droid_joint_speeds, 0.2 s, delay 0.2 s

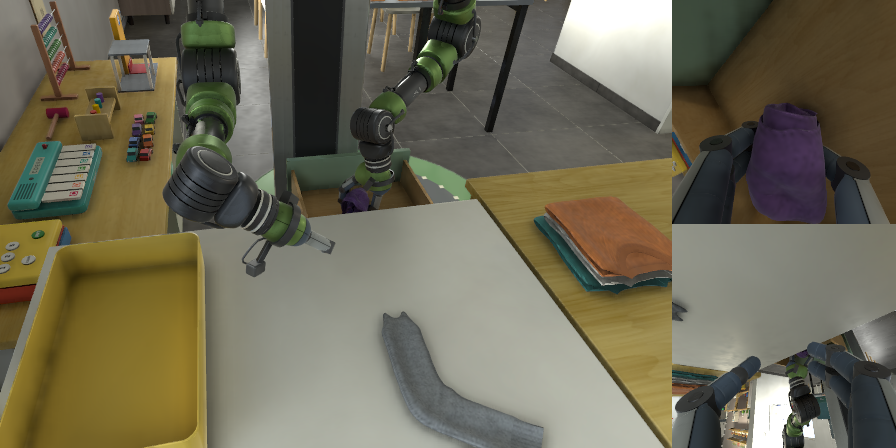R joints -6 24 74 54 -94 148, 538 -30 888, -54 34 -77, -53 -85 0, 51, tips 0 -34 146, 12 33 147, -12 33 147. L joints -42 -32 108 -15 -79 -73, 199 87 695, -20 -38 -91, 44 79 -43, 12, tips 0 15 145, 12 -15 146, -12 -14 146. Torso joints 644. Base. Camera 1128 -34 1416, -76 7 -64, 5 100 4

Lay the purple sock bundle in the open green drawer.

[0.00, 0.00, 0.00, 0.00, 0.00, 0.00, 0.60, 0.000, 0.000, 0.000, 0.000, 0.000, 0.000, 0.000, 0.000, 0.000, 0.07, 0.02, -0.08, 0.09, 0.08, -0.08, 0.91, 0.000, 0.000, 0.000, 0.000, 0.000, 0.000, 0.000, 0.000, 0.000, 0.000, 0.000, 0.000, 0.00]
